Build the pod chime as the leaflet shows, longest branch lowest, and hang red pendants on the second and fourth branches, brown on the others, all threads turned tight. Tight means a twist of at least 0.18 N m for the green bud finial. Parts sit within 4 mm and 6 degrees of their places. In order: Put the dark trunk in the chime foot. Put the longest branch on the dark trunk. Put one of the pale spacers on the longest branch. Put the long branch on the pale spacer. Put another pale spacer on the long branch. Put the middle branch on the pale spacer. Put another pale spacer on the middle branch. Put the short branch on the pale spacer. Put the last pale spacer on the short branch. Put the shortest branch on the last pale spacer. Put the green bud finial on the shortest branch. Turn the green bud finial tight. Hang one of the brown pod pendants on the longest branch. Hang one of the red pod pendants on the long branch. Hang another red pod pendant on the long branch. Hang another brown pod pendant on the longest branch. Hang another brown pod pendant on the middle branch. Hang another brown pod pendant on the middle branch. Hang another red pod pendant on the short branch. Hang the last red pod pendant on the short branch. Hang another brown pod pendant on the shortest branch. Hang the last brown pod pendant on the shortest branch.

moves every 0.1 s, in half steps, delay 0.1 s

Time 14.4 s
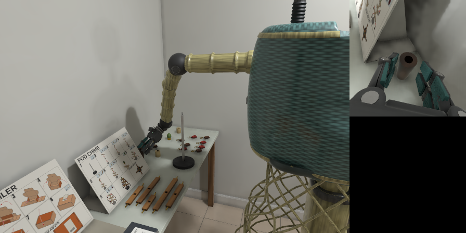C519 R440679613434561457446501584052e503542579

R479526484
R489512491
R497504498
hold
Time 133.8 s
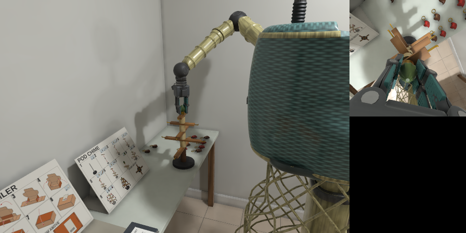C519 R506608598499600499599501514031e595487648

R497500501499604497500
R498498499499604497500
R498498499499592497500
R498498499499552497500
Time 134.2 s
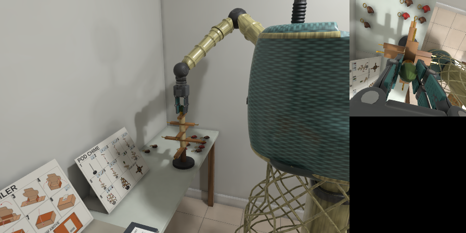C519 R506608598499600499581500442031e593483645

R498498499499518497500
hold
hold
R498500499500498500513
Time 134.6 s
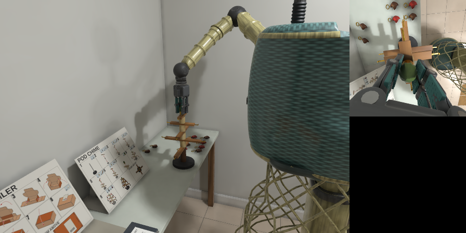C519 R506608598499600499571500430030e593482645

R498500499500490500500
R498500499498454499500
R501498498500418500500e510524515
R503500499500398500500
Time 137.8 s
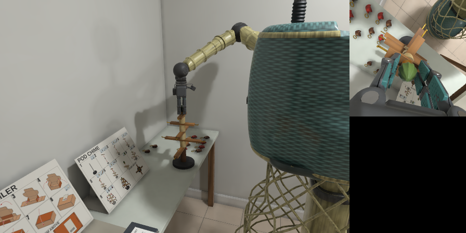C519 R505609598499600499514499401044e601505655

R501498498500486500460
R498498499500540500490
R498498499500582500490e500502500
R498498499499600497490
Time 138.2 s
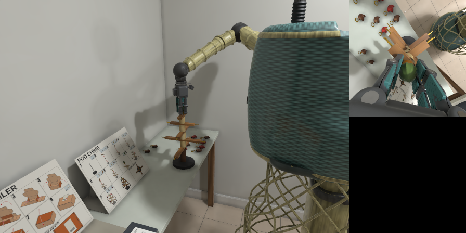C519 R506609598499600499510499401030e601505655

R498498499499604497500
R499498497499602497500
R499498497498602499500
R499498497498602499500
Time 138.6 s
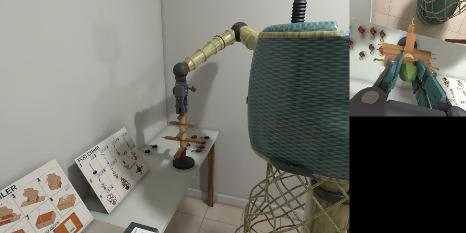C519 R506609598500600499439499421030e601503655

R499498497499602497500e499492497
R499498497499602497500
R499498497501602498500
R499498497501602498500e495492497
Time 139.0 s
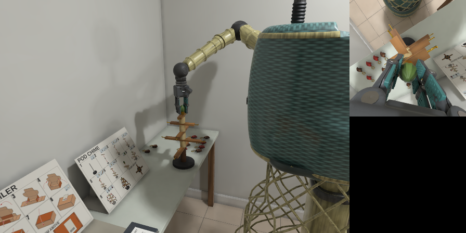C519 R506609598499600499401499484030e600501654

R498498496499602497500
R498498496499602497500
R499498497499602497500
R497498498498604499500
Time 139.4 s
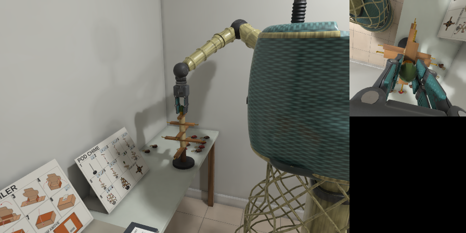C519 R506609598499600499417500556030e599499653

R497498498498606499500e498492496
R498498499499606497500
R499498497499606497500
R497498498498608499500
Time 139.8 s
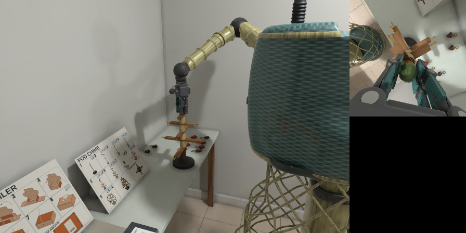C519 R506609598499600500481500598030e598496652

R497498498498608499500e499492497
R497498498498606499500
R498498499498606499500
R498498496498606499500e478444474
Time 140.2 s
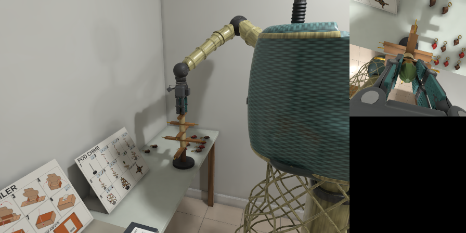C519 R506609598499600499556501583030e597494651

R497498498498606499500e464412454
R497498498499606497500
R498498499499608497500
R500498500499606497500
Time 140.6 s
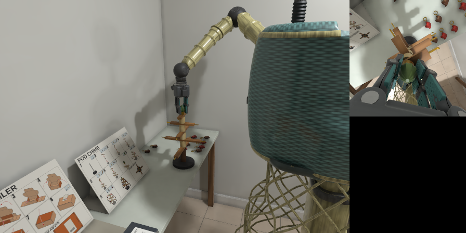C519 R506609597499600499598501518030e592480644

R500498500499606497500
R498498499500606496500
R499498497500596496500
R499498497499558497500
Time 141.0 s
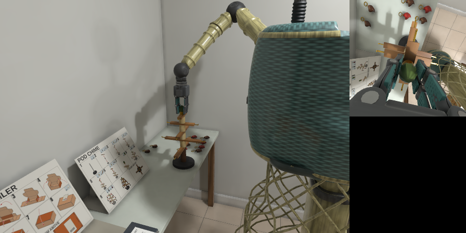C519 R506609598499600499583500444030e589473639

R498498499499522497500
hold
hold
R499498497498498499514
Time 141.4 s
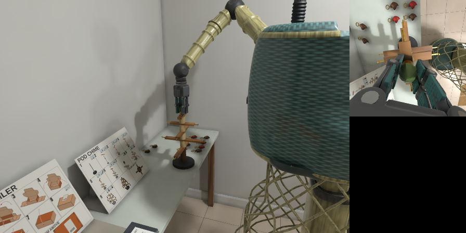C519 R506609598499600499571500430030e588472638

R499498497500490500500
R499498497500456500500
R501500498500418500500
R500500500499398502500
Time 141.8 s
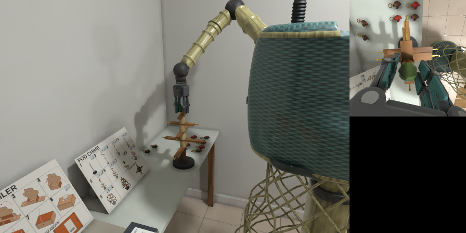C519 R505608597499600499585500448044e589475640

R502500501499394502500
R500500500500394500500
R499498497501394503500
R499500497501394503500
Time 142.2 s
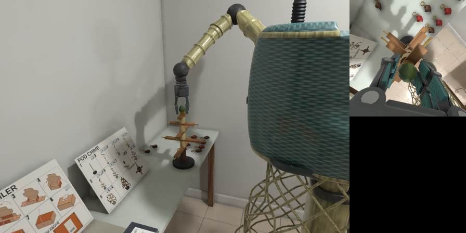C519 R506608598500600499597500523044e592481644

R500500500501392503500
R500500500500394500500e512528516
R500500500500394500500
R501500498501394503500
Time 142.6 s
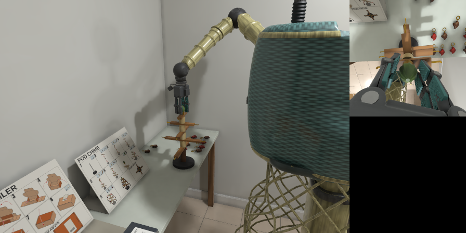C519 R506608598500600499552501585044e595487647

R499498497501394503500e516536521
R501500498499394502500
R500500500499394502500
R500500500501394503500
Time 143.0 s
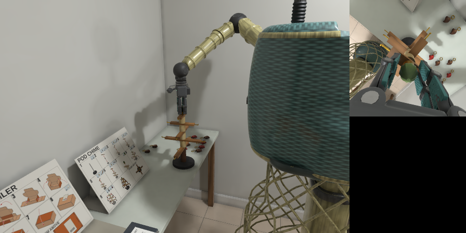C519 R506608598500600498476501597044e597493651

R499500497501394503500
R499498497502394501500
R500498500502394501500
R500500500500394500500e507518508
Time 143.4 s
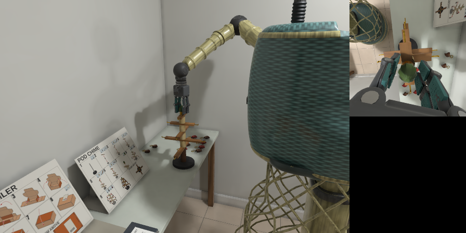C519 R506608597499600499414500551044e598495652

R500500500499394502500
R498500499501394503500
R501500498501394503500
R499500497502394501500
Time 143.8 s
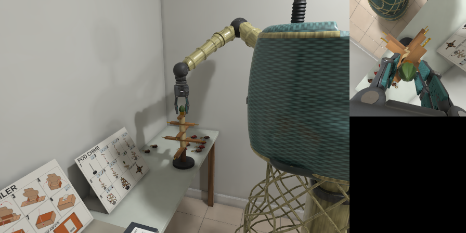C519 R506608598499600499403499475044e599499653

R499498497500396500500
R501500498500398500500
R500500500501398503500
R500500500501398503500e506514506
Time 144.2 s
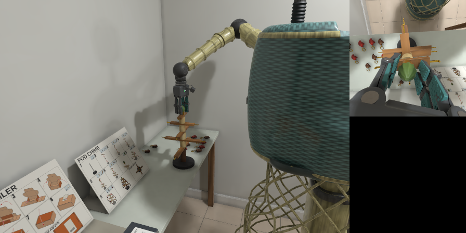C519 R506609598500600499447499415044e600500654

R499498497499398502500
R499500497500398500500
R500500500502414501460
R500500500502454501460
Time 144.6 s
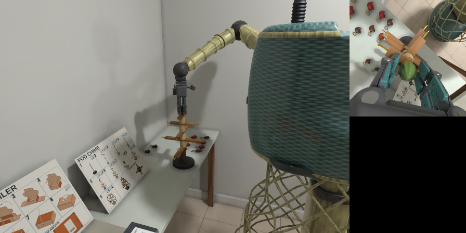C519 R506609598500600499519499402044e600502654

R501498498500504500460
R501498498500556500469
R501498498500590500500
R501498498498602499500e501496498
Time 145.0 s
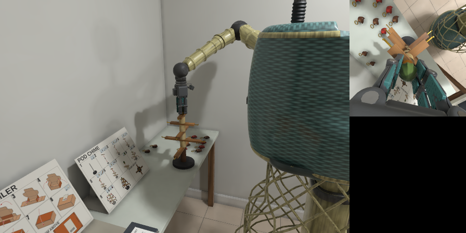C519 R506609598499600499505499400031e600501654

R499498497499602497500
R499498497499602497500
R499498497498602499500
R499498497498604499500e499496497
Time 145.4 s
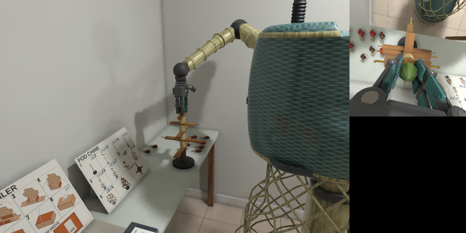C519 R506609598499600499435499424031e599499653

R499498497499606497500
R499498497499606497500
R499498497499606497500
R499498497499606497500
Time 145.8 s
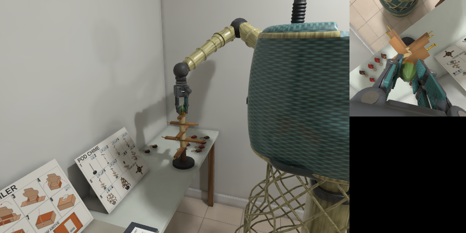C519 R506609598499600499400499492031e599497652

R499498497499606497500e495492497
R499498497499606497500
R499498497499606497500
R498498496498606496500
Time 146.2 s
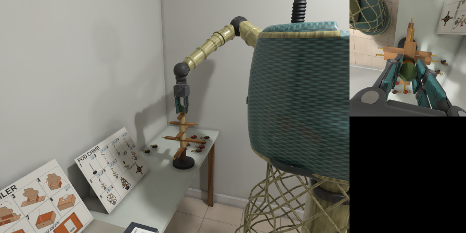C519 R506609598499600500424500565031e598495652

R498498496498606496500e478448474
R498498496498606499500e465412452
R498498496499608497500
R498498496499608497500
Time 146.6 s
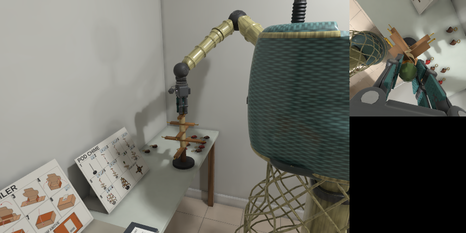C519 R506609598499600499492501600031e593482645

R498498499499606497500
R500498500499606497500
R499498497499606497500
R499498497501606498500
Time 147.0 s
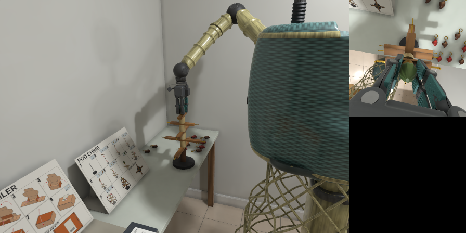C519 R506609598500600499566501575031e590476640

R499498497501606498500
R498498499499606497500
R499498497499608497500
R499498497500610496500e465450452
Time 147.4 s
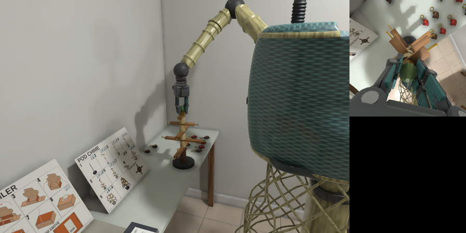C519 R506609598499600498600501506031e586468634

R499498497500612496500
R499498497500608496500
R499498497500570496500
R501498498499528497500
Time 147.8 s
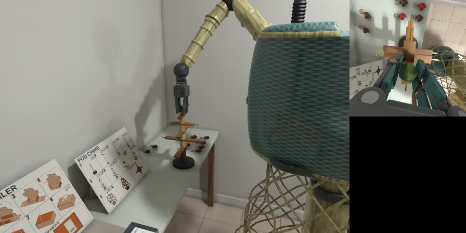C519 R506609598499600499575500434031e579459624

hold
hold
hold
hold
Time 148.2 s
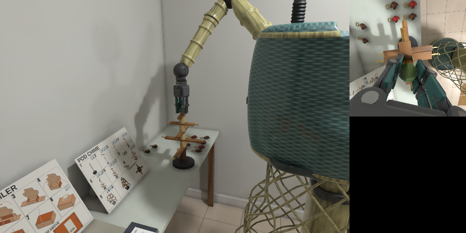C519 R506609598499600499572500430030e578458623

hold
R502498497
hold
hold
R501498498500500500500
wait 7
R501498498500500500513
R502498497500490500500
R501498498500452500500
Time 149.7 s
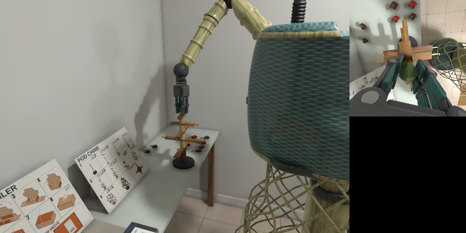C519 R506608598499600499572500431043e579458624

R500500500500414500500
R499500502500394500500
R499500502499390502500
R498500499501390503500
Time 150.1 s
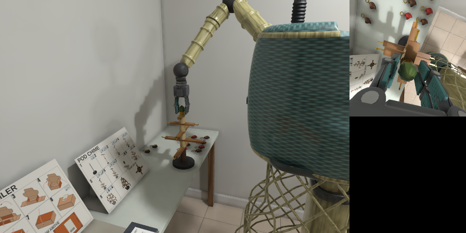C519 R506608598500600499599500487044e585467633

R499498497501392503500
R501498498501394503500
R501500498499394502500
R500500500499394502500
